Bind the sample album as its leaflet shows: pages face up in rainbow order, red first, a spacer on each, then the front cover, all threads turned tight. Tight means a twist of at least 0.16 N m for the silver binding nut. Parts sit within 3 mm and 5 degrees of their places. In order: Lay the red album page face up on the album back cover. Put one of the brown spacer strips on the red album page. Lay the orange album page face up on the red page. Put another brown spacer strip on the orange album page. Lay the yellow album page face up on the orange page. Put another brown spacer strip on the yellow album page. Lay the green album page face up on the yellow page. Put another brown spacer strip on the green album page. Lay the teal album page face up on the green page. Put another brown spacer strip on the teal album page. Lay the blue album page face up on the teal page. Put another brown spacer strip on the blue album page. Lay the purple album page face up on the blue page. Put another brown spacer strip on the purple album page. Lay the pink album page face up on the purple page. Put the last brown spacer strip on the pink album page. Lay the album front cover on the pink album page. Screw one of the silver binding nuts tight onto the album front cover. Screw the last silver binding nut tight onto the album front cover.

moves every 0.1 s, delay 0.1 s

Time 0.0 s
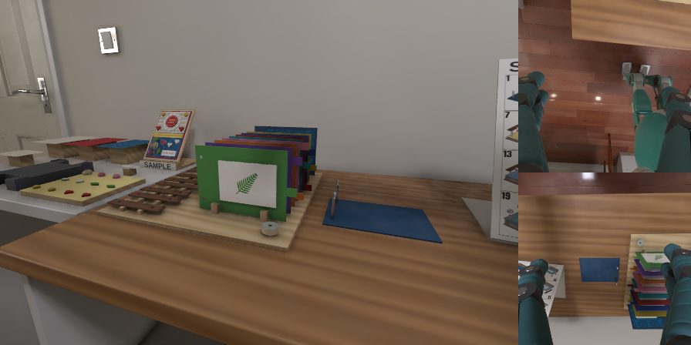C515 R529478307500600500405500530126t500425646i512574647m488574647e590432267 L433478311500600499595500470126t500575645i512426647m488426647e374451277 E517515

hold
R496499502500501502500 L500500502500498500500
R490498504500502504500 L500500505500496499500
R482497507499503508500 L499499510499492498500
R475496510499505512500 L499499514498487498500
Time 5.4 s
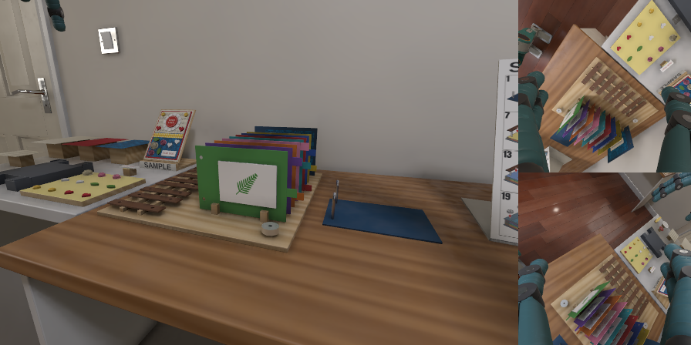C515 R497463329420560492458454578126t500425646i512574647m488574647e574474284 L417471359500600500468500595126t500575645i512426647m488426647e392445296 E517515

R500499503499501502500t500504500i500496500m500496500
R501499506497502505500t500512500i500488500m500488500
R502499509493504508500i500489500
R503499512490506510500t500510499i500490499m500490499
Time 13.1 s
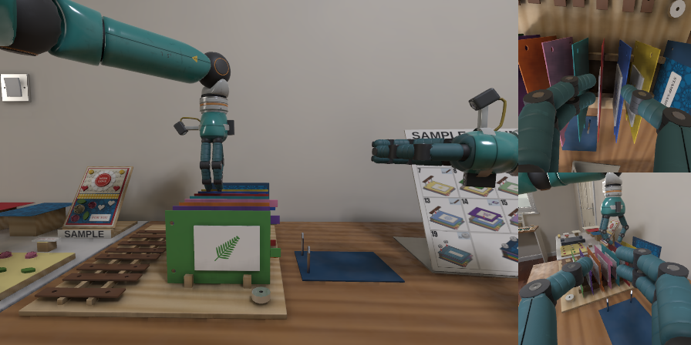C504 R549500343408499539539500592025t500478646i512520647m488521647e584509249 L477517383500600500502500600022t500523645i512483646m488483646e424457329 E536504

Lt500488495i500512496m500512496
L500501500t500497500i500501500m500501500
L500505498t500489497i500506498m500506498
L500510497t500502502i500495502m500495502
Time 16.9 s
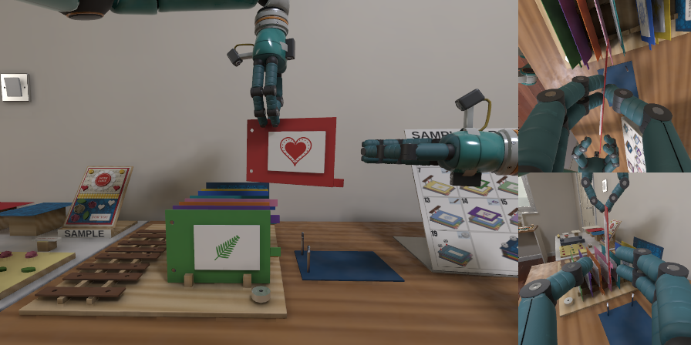C504 R544500346408499539539500592025t500478646i512520647m488521647e581509251 L507485362498600497537504593000t500507645i512493646m488493647e443445331 E536504

R473500512499500499500
R480500508 L500500500
R486500505 L500500500500500499500
R493501503
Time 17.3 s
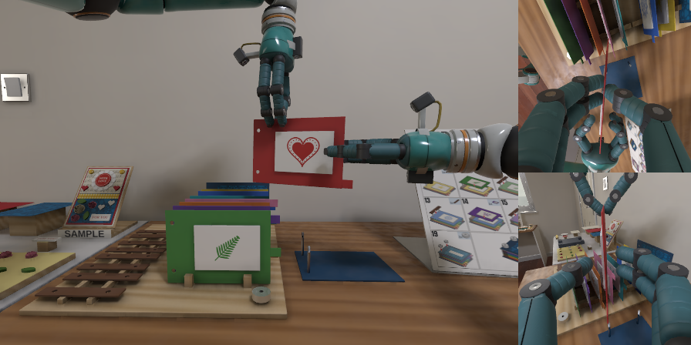C504 R532500351408500539539500592025t500478646i512520647m488521647e574507255 L509486361498600496539504592000t500507645i512493646m488493647e444445331 E536504

hold
hold
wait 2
Rt500504500i500495500m500496500
Rt500505500m500495500 Li500509496m500511495
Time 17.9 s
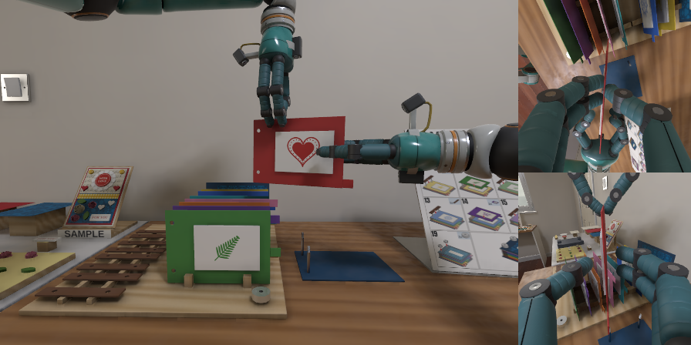C504 R530500351408500539539500592025t500478646i512520647m488521647e574507255 L509486361499600496539504592000t500507645i512493646m488493647e444445331 E536504

Rt500505500i500494500m500495500
Rt500505500i500494500m500495500
Rt500505500i500494500m500495500
Rt500505500i500494500m500495500
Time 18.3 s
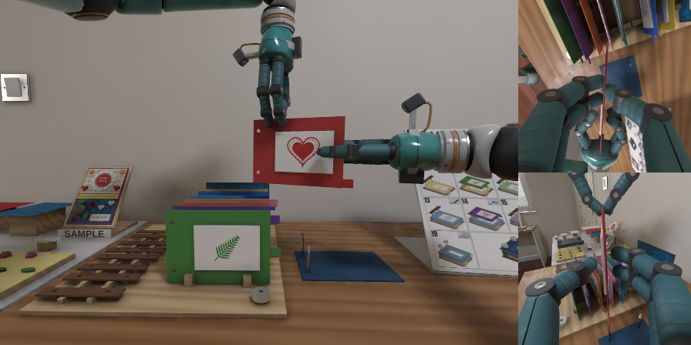C504 R530500351408500539539500592014t500484646i512514647m488516647e574507255 L509486361499600496539504592000t500507645i512493646m488493647e444445331 E536504

Rt500505500i500494500m500495500
Rt500505500i500494500m500495500
Rt500505500i500495500m500495500
Rt500500499i500499499m500494500
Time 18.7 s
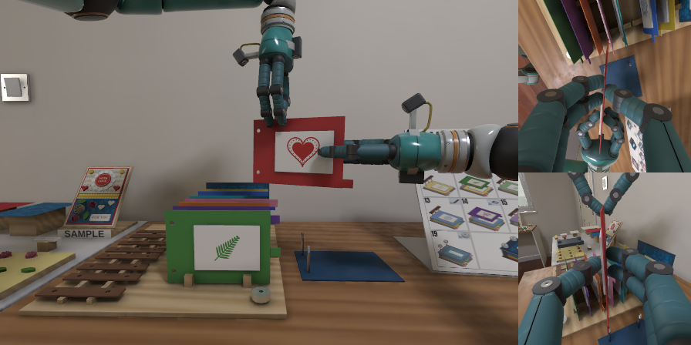C504 R531500351408500539539500592002t500489646i512508647m488510647e574507255 L509486361499600496539504592000t500507645i512493646m488493647e444445331 E536504

Rt500505497i500494497m500497498
Rt500511495i500491496m500494497
Rt500515493i500489495m500492495
Ri500489495
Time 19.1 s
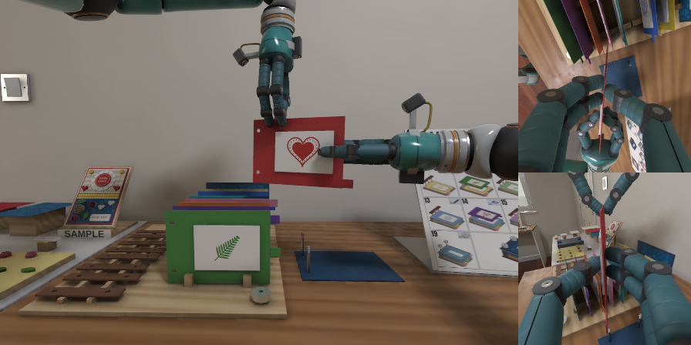C504 R530500351408500539539500592000t500490645i512507647m488507647e574507255 L509486360499600496539504592000t500507645i512493646m488493647e444445331 E536504

Rt500513494
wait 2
Lt500494497i500505498m500506497
Lt500501500i500501500m500501500
Lt500501500i500498500m500498500
Lt500502500i500497500m500497500
Lt500503500i500496500m500496500
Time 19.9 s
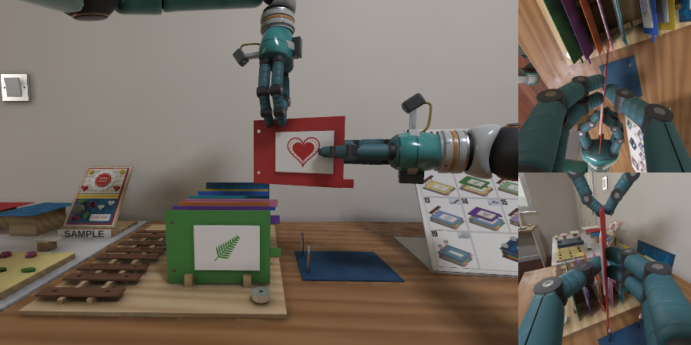C504 R530500351408500539539500592000t500491645i512507647m488508646e574507255 L509486361499600496539504592000t500509646i512492647m488491647e444445331 E536504

Lt500508500i500492500m500493500
Lt500516500i500485500m500485500
Lt500522500i500478500m500479500
Lt500525500i500474500m500475500
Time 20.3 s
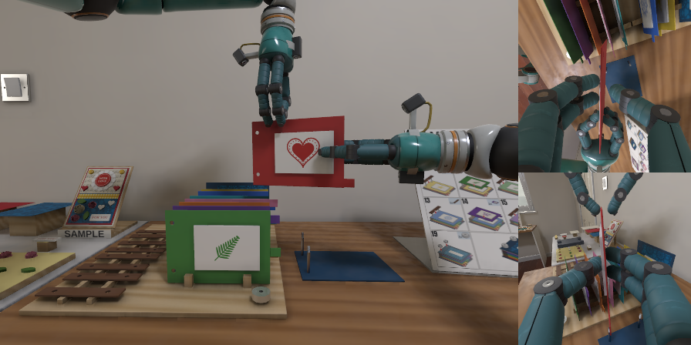C504 R530500351408500539539500592000t500491645i512507647m488508646e574507255 L509486361499600496539504592016t500517646i512484647m488484647e444445331 E536504

Lt500526500i500473500m500473500
Lt500527500i500472500m500472500
Lt500526499i500472499m500472499
Lt500523499i500477499m500479499
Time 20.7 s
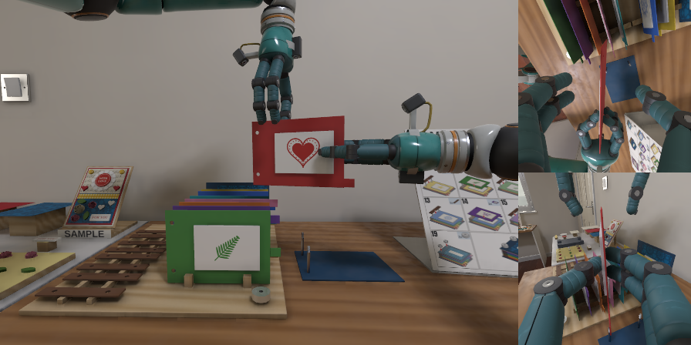C504 R530500351408500539539500592000t500491645i512507647m488508646e574507255 L509486361499600496539504592089t500553647i512447647m488448648e444445331 E536504

Lm500485499
hold
Lt500503500
Lt500501500
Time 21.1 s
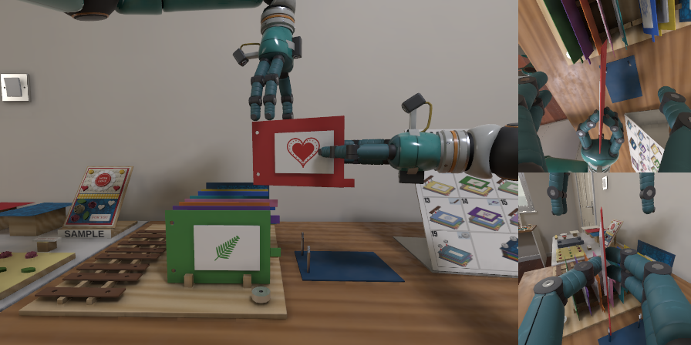C504 R530500351408500539539500592000t500491645i512507647m488508646e574507255 L509486361499600496539504592125t500571646i512429646m488429647e444445331 E536504

hold
hold
hold
L500497500
L500492500
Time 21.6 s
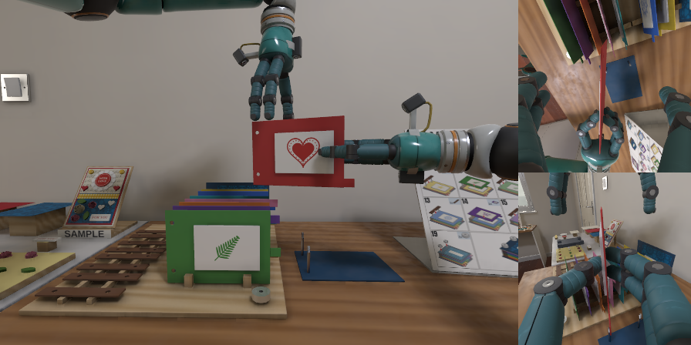C504 R530500351408500539539500592000t500491645i512507647m488508646e574507255 L509486361499600496539504592126t500573645i512429646m488428647e444445331 E536504

L500488500
L499486500
R500500500494500503500 L499489500502500500500
R500500500483500508500 L499494500503500499500
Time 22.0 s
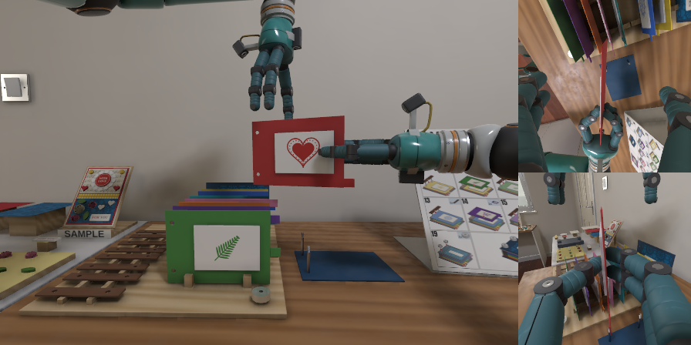C504 R531500351408500539539501592000t500491645i512507647m488508646e574507255 L509480361499600496539504592126t500573645i512429646m488428647e445443330 E536504

R500500500471500512500 L499501500503500499500
R500500500462500516500e506498499 L498506500
R500499500457500519500 L498511500
R500500500455500520500 L499514501
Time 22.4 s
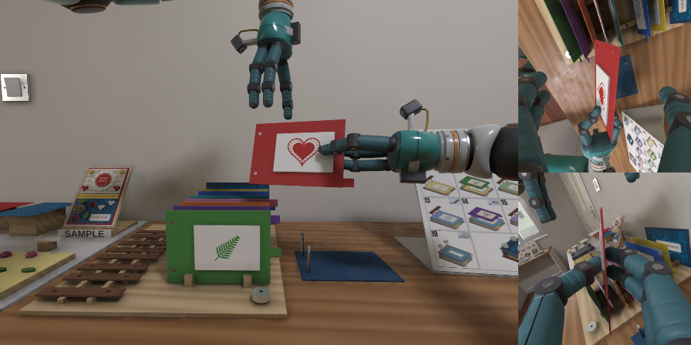C504 R531500351408500539535542584000t500491645i512507647m488508646e575507255 L508481361500600500539500592126t500573645i512429646m488428647e443443330 E536504

R500500500455500520500 L499515501
R500500500454500519500 L499513500
R500500500458499517500 L499509500
R500499500466499515500
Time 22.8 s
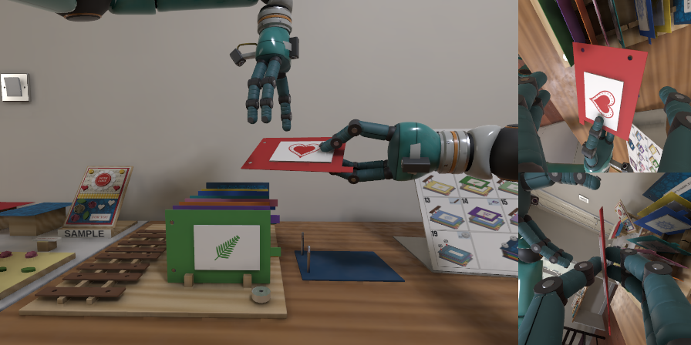C504 R531500351408500539515593535000t500491645i512507647m488508646e576506255 L508487361500600500539500592126t500573645i512429646m488428647e441446331 E536504

R500500500477500510500
hold
R500500500498500501500
hold
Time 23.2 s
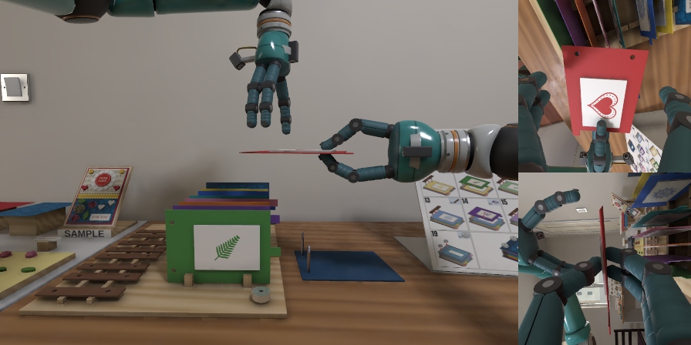C504 R531500351408500539500600500000t500491645i512507647m488508646e576506255 L508488361500600500539500592126t500573645i512429646m488428647e441446331 E536504

hold
L501505499501500500500
L502512498502500500500
L502521499503500500500
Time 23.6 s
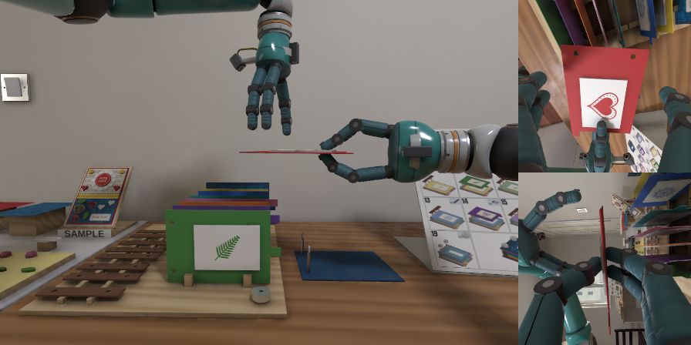C504 R531500351408500539500600500000t500491645i512507647m488508646e576506255 L508490360500600501539499592126t500573645i512429646m488428647e440447331 E536504

L501526499503500500500
L500522499
L500514500
L501507500
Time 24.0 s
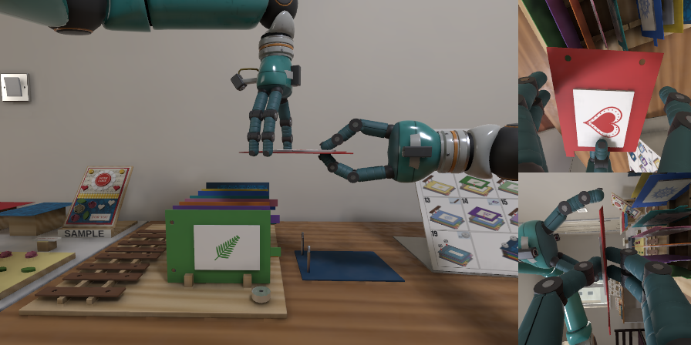C504 R531500351408500539500600500000t500491645i512507647m488508646e576506255 L508499360500600504539497592126t500573645i512429646m488428647e439449331 E536504

hold
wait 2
Lt500491500i500509500m500508500
Lt500488500i500512500m500512500
Lt500492500i500504500m500505500
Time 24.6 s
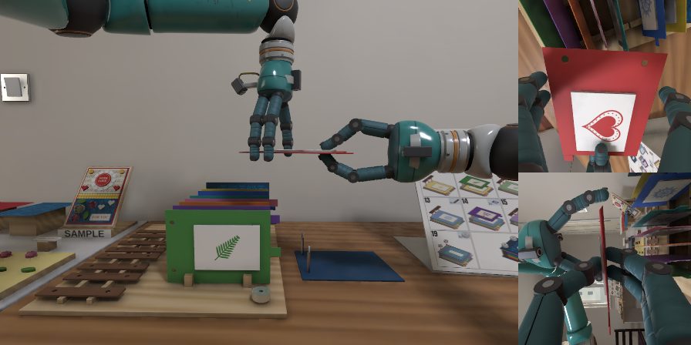C504 R531500351408500539500600500000t500491645i512507647m488508646e576506255 L509500360500600504539497592122t500570646i512431647m488430647e439450332 E536504

Lt500494502i500505502m500504502
Lt500482504i500514504m500513504
Lt500470503i500525504m500523504
hold
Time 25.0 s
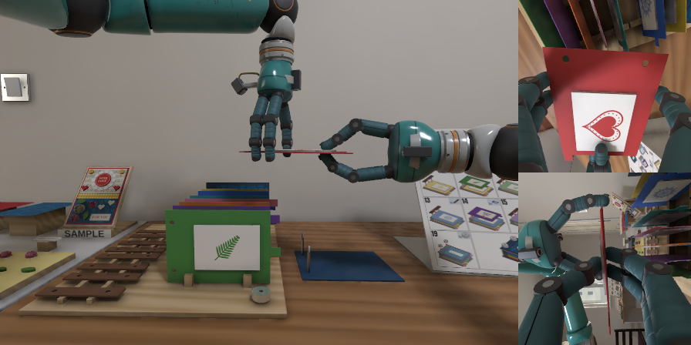C504 R531500351408500539500600500000t500491645i512507647m488508646e576506255 L509500360500600504539497592110t500564646i512437647m488436648e439450332 E536504

Lt500469501i500524502m500523502
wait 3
Rt500506497i500494497m500496498
Rt500501500i500499500m500499500
Rt500498500i500501500m500501500
Rt500497500i500503500m500503500
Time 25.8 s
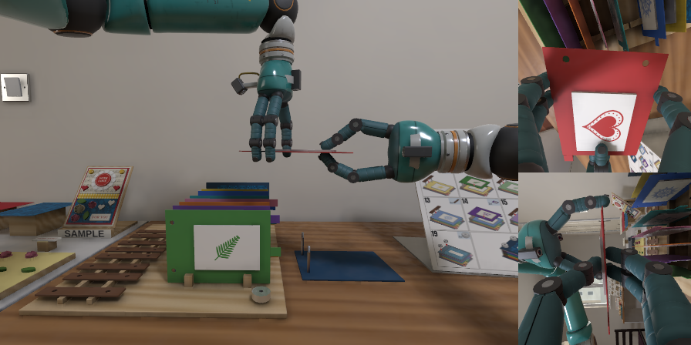C504 R531500351408500539500600500001t500490646i512508647m488508646e576506255 L509500360500600504539497592108t500564647i512438648m488438648e438450332 E536504

Rt500497500i500504500m500504500
Rt500492500i500509500m500508500
Rt500491500i500511500m500510500
hold
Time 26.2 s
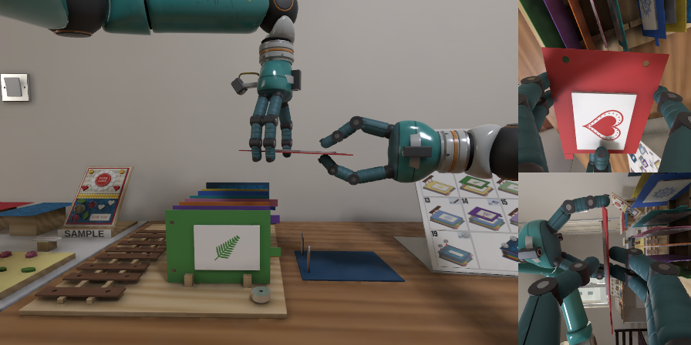C504 R531500351408500539500600500013t500484646i512514647m488514646e576506255 L509500360500600504539497592108t500564647i512438648m488438648e439450332 E536504

Rt500496500
hold
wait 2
R503500498i500500499 L498500501
R509500496 L496500502
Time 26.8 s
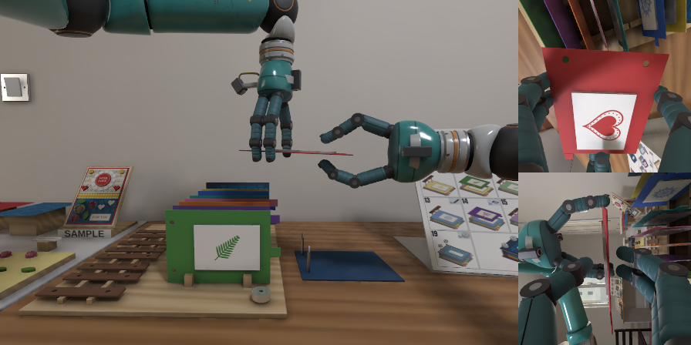C504 R531500351408500539500600500025t500478646i512521647m488520646e576506255 L509500360500600504539497592108t500564647i512438648m488438648e439450332 E536504

R518500492501500499500 L492500504
R527500489503500499500 L487500505
R528501488507500497500e518502490 L488493509500499500500
R522500491513500495500 L496481514500496500500e505490498
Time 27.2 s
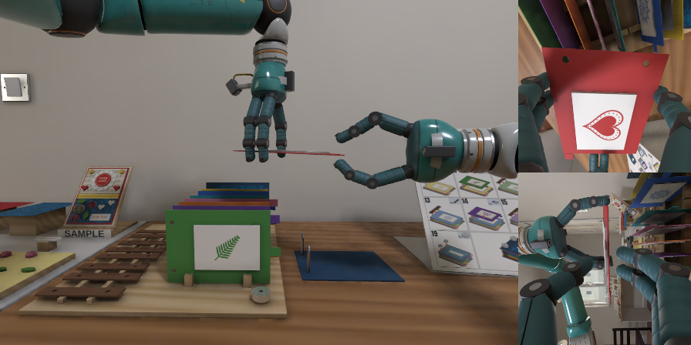C504 R540500348408500539501600503025t500478646i512521646m488520646e583507251 L504500362500600504539497592108t500564647i512438648m488438648e435450331 E536504

R518500492516500493500 L505483518500494500500e514493500
R517500493516500493500 L510501521499492500500e519502503
R517501493516500493500 L516521518499490500500
R516499493517500493500 L524534510499490500500
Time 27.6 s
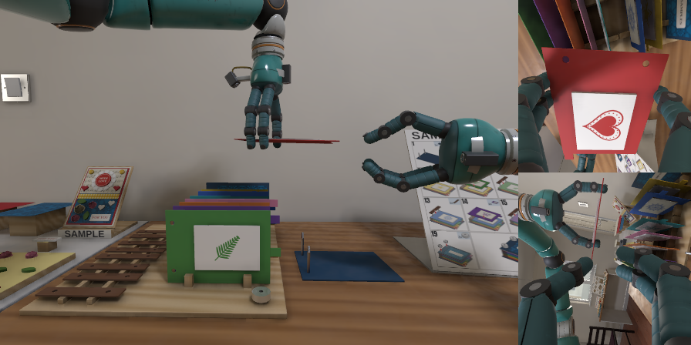C504 R548500344408500539511596526025t500478646i512521646m488520646e586508249 L507497370500600503529498596108t500564647i512438648m488438648e443450332 E536504

R516501493517500493500 L530542501499491500500
R517500493516500493500 L532543495500493500500
R517500493516500493500 L532542491500493499500
R516500493516500493500 L532542489499492499500
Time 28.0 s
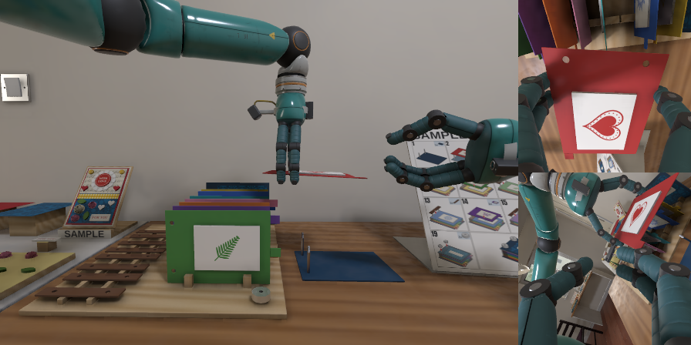C504 R554500341408500539520586547025t500478646i512521646m488520646e588508247 L518512371499600501518499598108t500564647i512438648m488438648e452456334 E536504

R517500493516500493500 L531541489499492500500
R517501493516500493500 L530539489500493500500
R517500493517500493500 L524533491500494499500
R516500493517500493500 L513524495500496499500
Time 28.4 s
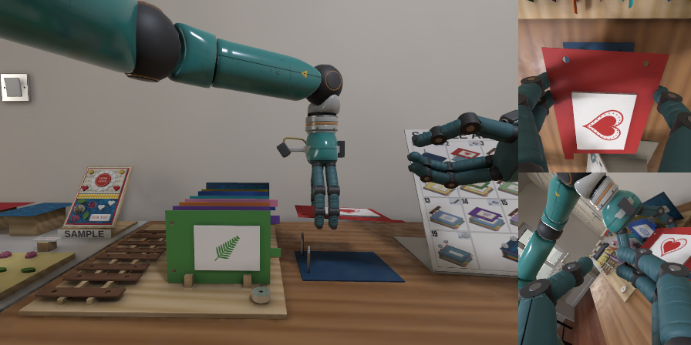C504 R561500338408500539528569566025t500478646i512521646m488520646e591508245 L532531366499600500507500600108t500564647i512438648m488438648e464465334 E536504

R516500493516500493500 L505514499
R516500493516500493500 L501505500
R517500493516500493500
R516500493516500493500
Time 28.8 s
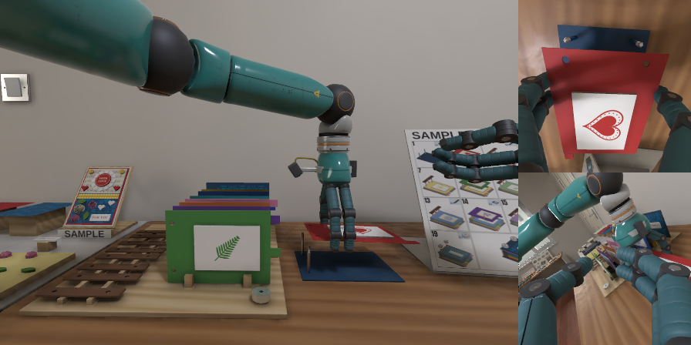C504 R570500335408500539535544583025t500478646i512521646m488520646e594507243 L535538364500600500503500600108t500564647i512438648m488438648e467469334 E536504

R516500493516500493500
R517500493516500493500
R517500493516500493500
R515500494515499493500
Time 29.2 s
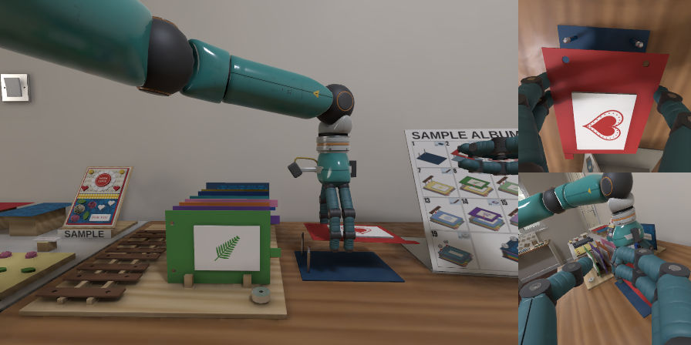C504 R576500332408500539538522590025t500478646i512521646m488520646e596506243 L535538364500600500503500600108t500564647i512438648m488438648e467469334 E536504

R512500495512499495500
R508499496509500497500 L500500500
R505500498505500498500
hold
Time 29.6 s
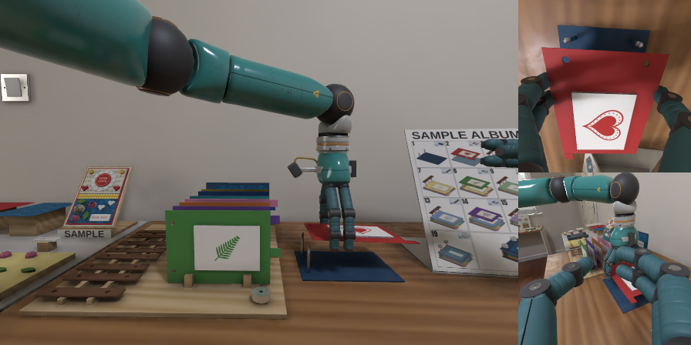C504 R581500330408499539539502592025t500478646i512521646m488520646e597503243 L535538364500600500503500600108t500564647i512438648m488438648e467469334 E536504

hold
hold
L495502499501500499500
L490505498502500498500
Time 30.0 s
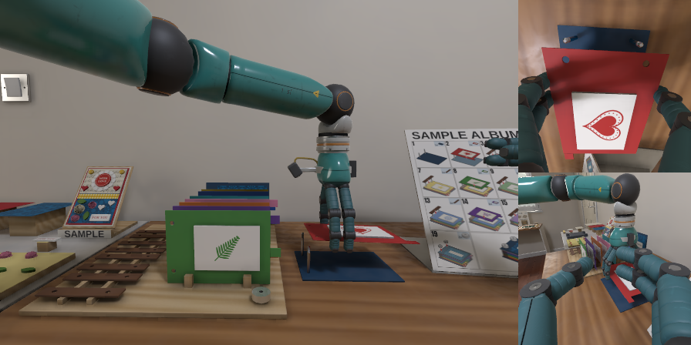C504 R582500329408500538538500592025t500478646i512521646m488520646e597502243 L535538364500600500503500600108t500564647i512438648m488438648e467469334 E536504

L489507498501499498500
L494507499500500498500
L498507500500500499500
L499507501
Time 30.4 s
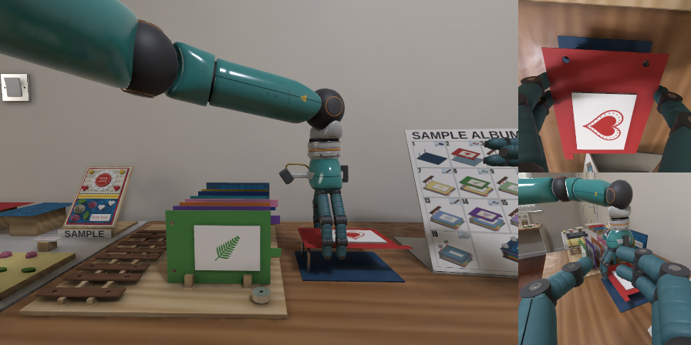C504 R582500329408500538538500592025t500478646i512521646m488520646e597502243 L532540363503600502503498600108t500564647i512438648m488438648e461469335 E536504

L500506500
L500505500
L500505500
L500505500
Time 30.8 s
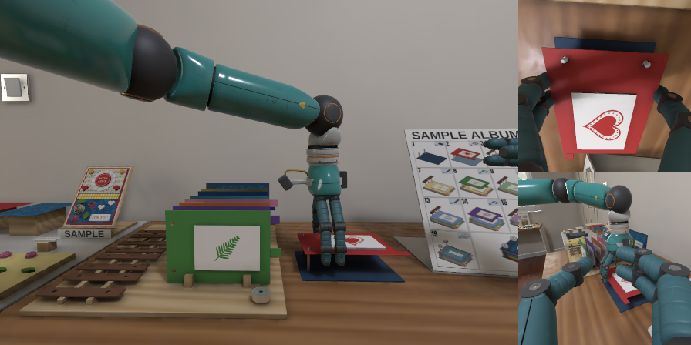C504 R582500329408500538538500592025t500478646i512521646m488520646e597502243 L531543364503600502503498600108t500564647i512438648m488438648e461471335 E536504

L500504500
hold
L500500500
hold
